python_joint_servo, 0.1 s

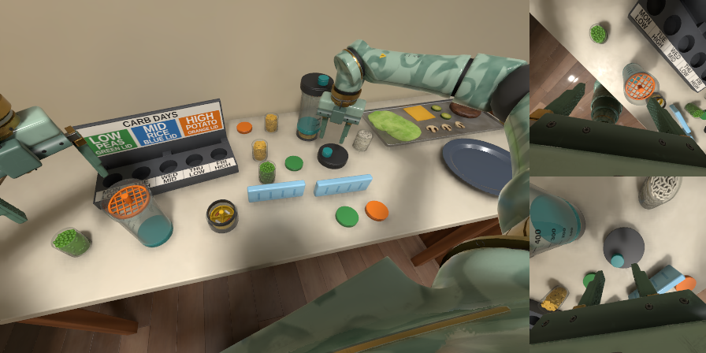R joints 90 65 -93 88 -122 97 43, 487 -432 104, 0 -1 -100, -77 -64 1, 48. L joints 122 38 -111 105 140 -98 114, 453 172 244, -1 1 -100, 37 -93 -1, 110. Torso joints 359. Base. Head -26 51. Camera 127 -33 530, 56 -28 -78, -44 -90 0
right.servo_j([1.563, 1.139, -1.630, 1.530, -2.135, 1.697, 0.757])
right.gripper.move(0.048)
left.servo_j([2.135, 0.658, -1.933, 1.837, 2.438, -1.719, 1.994])
left.gripper.move(0.110)
torso.move(0.359)
base.move(0.000, 0.000, 0.000)
head.move(-0.454, 0.891)

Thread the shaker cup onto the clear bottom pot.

right.servo_j([1.564, 1.140, -1.629, 1.534, -2.135, 1.698, 0.758])
left.servo_j([2.077, 0.540, -1.944, 1.783, 2.371, -1.623, 2.102])
